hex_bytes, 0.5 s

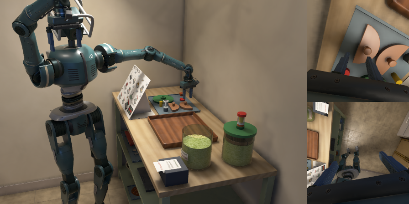R -356 248 1213, 0 100 0, -72 0 -69, 110. L 251 779 2018, 1 100 1, -89 1 -46, 44. Base. Camera 1721, 0 38 93, 100 0 0

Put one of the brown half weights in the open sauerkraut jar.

80080080080080080000089A9138A37F37E84BA98C800800800
